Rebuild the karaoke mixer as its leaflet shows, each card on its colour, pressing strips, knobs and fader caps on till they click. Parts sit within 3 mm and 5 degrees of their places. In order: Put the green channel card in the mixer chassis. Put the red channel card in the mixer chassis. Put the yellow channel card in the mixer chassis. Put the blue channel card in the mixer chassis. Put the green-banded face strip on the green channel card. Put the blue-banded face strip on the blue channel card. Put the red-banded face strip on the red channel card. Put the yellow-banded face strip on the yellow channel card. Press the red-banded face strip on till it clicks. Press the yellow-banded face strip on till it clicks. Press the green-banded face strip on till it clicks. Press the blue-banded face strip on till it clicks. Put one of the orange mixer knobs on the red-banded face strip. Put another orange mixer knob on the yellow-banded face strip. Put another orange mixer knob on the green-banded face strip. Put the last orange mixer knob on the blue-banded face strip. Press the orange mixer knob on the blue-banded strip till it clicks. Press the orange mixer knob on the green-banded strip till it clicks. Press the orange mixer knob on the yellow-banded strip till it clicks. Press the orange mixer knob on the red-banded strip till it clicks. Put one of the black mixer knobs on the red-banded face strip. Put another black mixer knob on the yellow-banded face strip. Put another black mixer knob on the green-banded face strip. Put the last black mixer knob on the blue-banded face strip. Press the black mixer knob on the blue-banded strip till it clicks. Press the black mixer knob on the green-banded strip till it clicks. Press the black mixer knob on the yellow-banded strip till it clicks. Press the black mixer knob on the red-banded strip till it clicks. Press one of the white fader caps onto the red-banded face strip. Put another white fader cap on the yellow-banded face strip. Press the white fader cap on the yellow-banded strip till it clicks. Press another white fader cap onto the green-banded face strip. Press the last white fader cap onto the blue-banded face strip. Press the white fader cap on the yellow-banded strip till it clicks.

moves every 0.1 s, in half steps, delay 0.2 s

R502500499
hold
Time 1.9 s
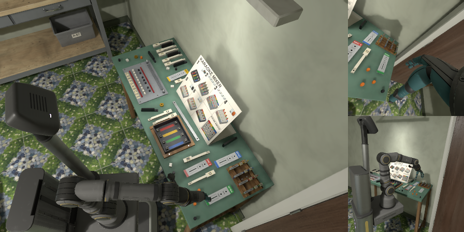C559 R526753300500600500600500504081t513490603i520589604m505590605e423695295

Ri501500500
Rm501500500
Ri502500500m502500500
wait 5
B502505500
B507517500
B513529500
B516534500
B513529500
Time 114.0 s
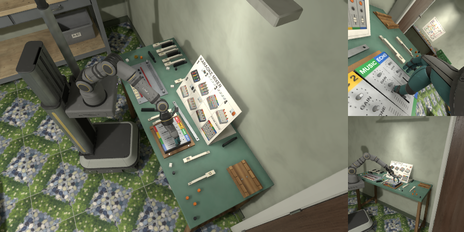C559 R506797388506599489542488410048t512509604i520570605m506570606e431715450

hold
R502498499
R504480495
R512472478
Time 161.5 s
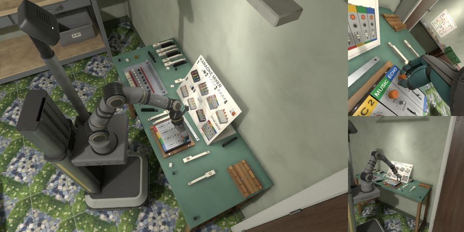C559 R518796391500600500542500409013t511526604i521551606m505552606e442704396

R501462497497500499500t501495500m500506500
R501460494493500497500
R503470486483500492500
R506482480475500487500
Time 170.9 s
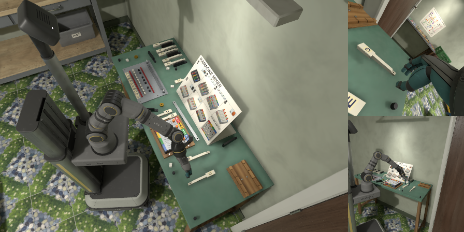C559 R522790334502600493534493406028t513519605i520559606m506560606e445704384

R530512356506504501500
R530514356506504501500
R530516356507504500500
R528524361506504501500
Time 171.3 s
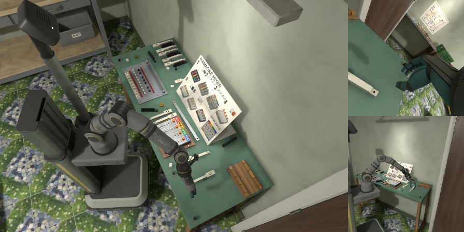C559 R525792315501600496532496405028t513519605i520559606m506560606e452711374

R527534374506504501500
R520542404
R513544438503502501500
R506532468
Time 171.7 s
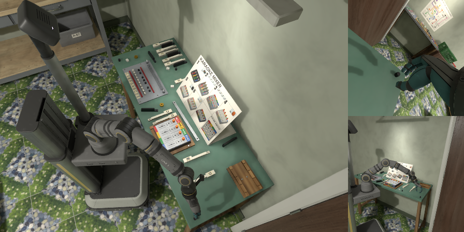C559 R529798293500600500530500405028t513519605i520559606m506560606e458722361

hold
hold
R502502499
hold
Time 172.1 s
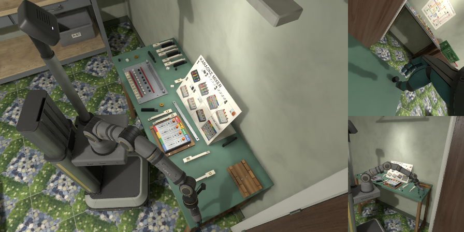C559 R530801290500600500530500405028t513519605i520559606m506560606e460727357

hold
R501514502e497504492
R502528503e502510492
R501538502502498499500e505514492
R501538502e508516497
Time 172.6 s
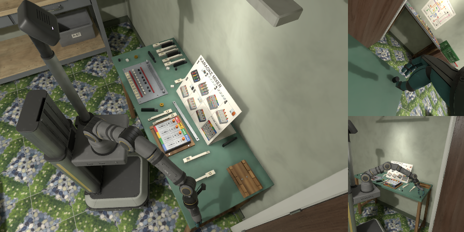C559 R530802290500600500530500405028t513519605i520559606m506560606e460727357

R500528500e506512498
Re504508500
hold
hold
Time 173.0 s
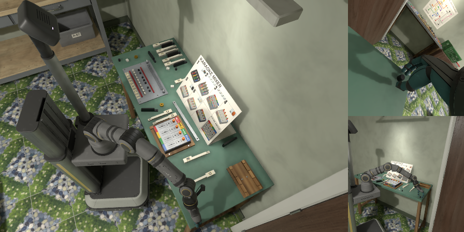C559 R530807290500600501531500405028t513519605i520559606m506560606e461729356

hold
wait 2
Rt500506500i500494500m500494500
hold
Rt500506500i500494500m500494500
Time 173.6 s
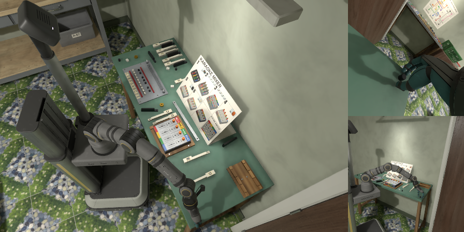C559 R530808290500600501531500405023t513521605i520557606m506557606e461730356

Rt499506500i500494500m500494500
Rt499506500i500494500m500494500
Rt500506500i500494500m500494500
Rt500501499i500493499m500498499
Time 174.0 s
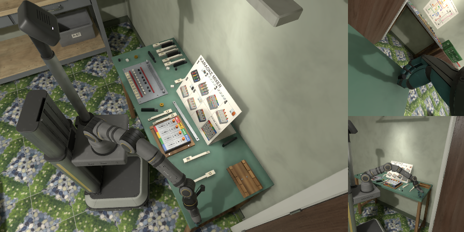C559 R530808290500600501531500405012t513527605i520551606m506551606e461730356

Rt501507498i499497499m499497498
Rt501512496i499496498m499495497
Rt502517494i498495497m499494497
R500484500
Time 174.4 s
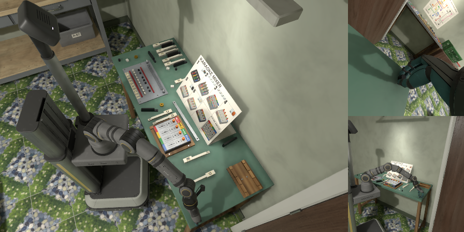C559 R530808290500600501531500405008t513528605i520548606m505549605e461730356

R500458500i498493497m500493497
R500424504
R498392511t501513496i499492497
R490386537
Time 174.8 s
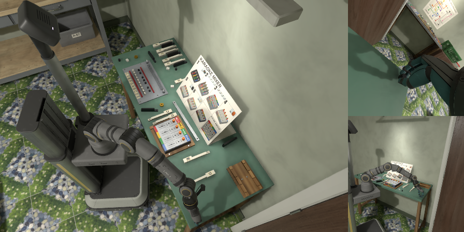C559 R530803290500600500531500405007t513530604i520549605m505550605e459727357

R481400571500498500500
R472430605
R465460628500496500500
R463482639
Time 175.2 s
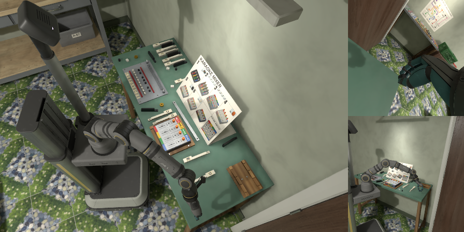C559 R528787299501600500531500405007t513529605i521548605m506550605e454716363

R461494643501496502500e445440566
R459500644501496502500
R460500646501496502500
R460500646501496502500
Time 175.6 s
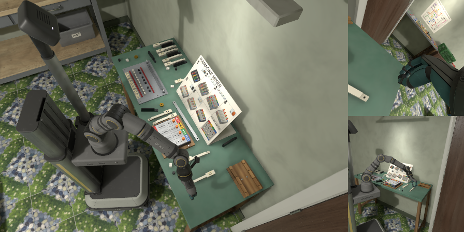C559 R523784321501600500533500406007t513529605i521548605m506550605e446706375

R460500646501496502500
R460502646501496502500
R460502646501496502500
R460502646501496502500
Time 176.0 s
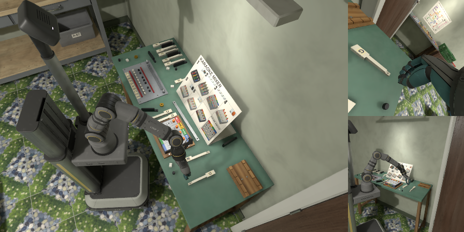C559 R517784344501600500536500407007t513529605i521548605m506550605e437700383

R460502646501496502500
R462500645500496500500
R462500645500496500500
R462500645501496502500
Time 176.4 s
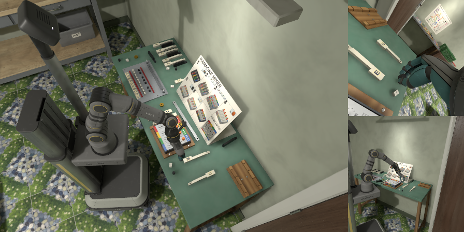C559 R511785367500600500538500407007t513529605i521548605m506550605e431698387

R462502645501496502500
R462500645501496502500
R461500643501496502500
R461506641501496502500
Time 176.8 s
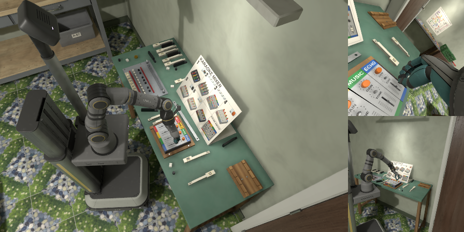C559 R505785390500600500540500408007t513529605i521548605m506550605e428697391

R462516635501496502500
R469528612500496500500
R479540572
R490538537
